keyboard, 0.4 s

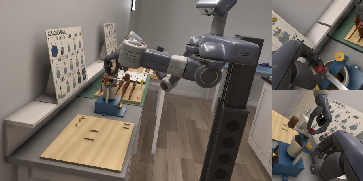R -30 333 1506, -27 85 -45, -39 -53 -75, 20, tips 15 30 124, 21 64 125, 4 64 125, -12 65 122, -28 67 109. L -93 327 1347, -2 100 7, 85 5 -52, 11, tips 15 -32 124, 23 -58 126, 7 -58 124, -10 -43 56, -22 -42 51. Base. Camera 549, 4 29 96, 99 -13 0

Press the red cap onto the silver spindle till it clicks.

L> r9 w1 x11 thumb -1 0 1
